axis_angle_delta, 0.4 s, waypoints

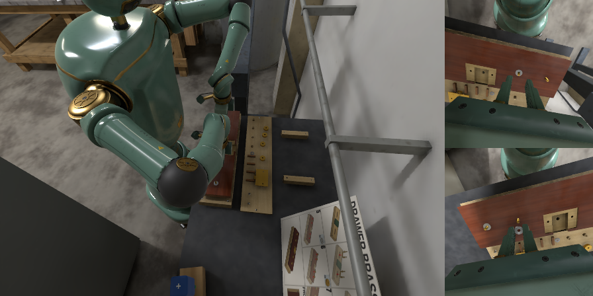R 344 -151 113, 0 0 -100, -1 100 0, 17. L 331 44 132, 0 0 -100, 0 100 0, 28. Base. Camera 451 -567 811, -13 56 -82, 99 14 -6

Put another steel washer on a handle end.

right position: -1.0 0.0 -1.0; rotation: -0.03 -0.98 0.17 0.1; gripper: 0.7
left position: 0.0 0.0 0.0
base: 0.0 0.0 0.0
